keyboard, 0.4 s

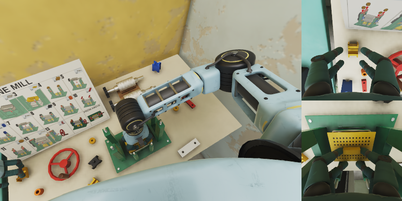R -47 564 140, 3 100 -6, 88 0 47, 36, tips 19 -26 131, 19 26 131, -19 18 129, -19 -17 129. L -514 597 21, 0 100 -1, 85 0 53, 39, tips 19 28 131, 19 -28 131, -19 -28 131, -19 28 131. Base. Camera 650, 0 87 50, 100 0 0

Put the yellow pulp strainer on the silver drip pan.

R> f4 w1 i1 x16 thumb 0 8 -2 index 0 -13 -4 middle 0 -13 -5 ring 0 13 -5
